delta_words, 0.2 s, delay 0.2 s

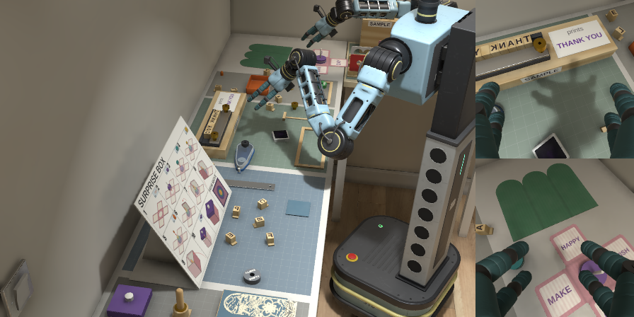R 302 1076 2423, -50 76 42, 64 0 77, 54, tips 19 -35 131, 19 35 131, -19 35 131, -19 -35 131. L 84 1056 1911, -55 77 32, 50 0 86, 112, tips 19 66 131, 19 -66 131, -19 -66 131, -19 66 131. Base. Camera 1208, 0 57 82, 100 0 0

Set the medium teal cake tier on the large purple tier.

R left 76 down 25 near 48 tipaway 1 ccw 9 tipleft 1 open 2t500500500i500501500m500501500r500499500 L right 0 tipaway 0
